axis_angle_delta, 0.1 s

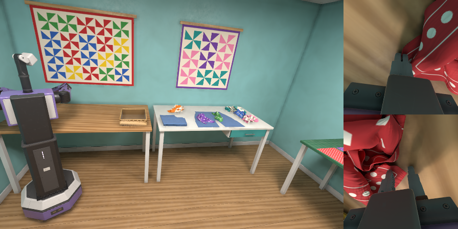R 636 -166 13, -4 5 -100, 67 -74 -6, 29. L 578 21 14, 0 1 -100, 10 -100 -1, 2. Base. Camera -1706 -70 881, 70 -60 -39, -62 -78 9

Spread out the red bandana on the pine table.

right position: -0.1 0.1 -0.4; rotation: 0.78 0.63 0.06 0.5; gripper: 2.7
left position: 0.0 0.0 -0.3; rotation: 0.38 0.92 -0.07 0.3; gripper: 0.0
base: 0.0 0.0 0.0
